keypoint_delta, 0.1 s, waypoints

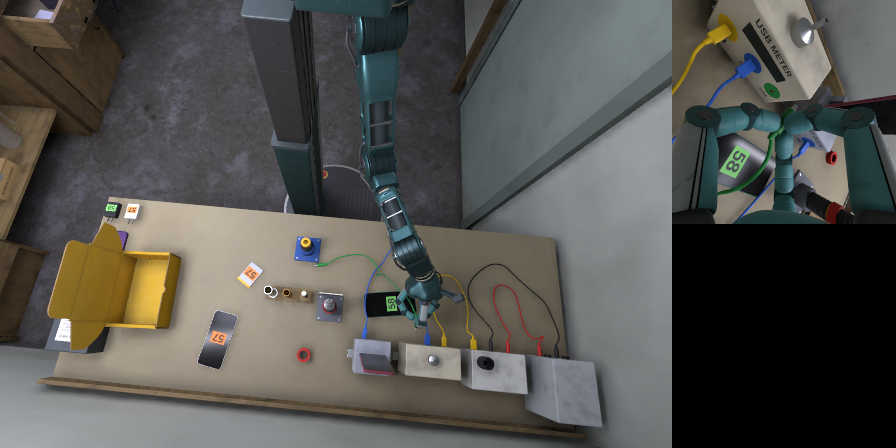R 232 952 16, -8 64 -77, -90 -38 -22, 7, tips 0 -13 136, 8 5 135, -12 7 136. Base. Camera 1072, 1 95 30, 100 -1 0

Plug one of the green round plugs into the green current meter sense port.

R501501486491503502505509506t500504497i500499501m505494494 B500500500
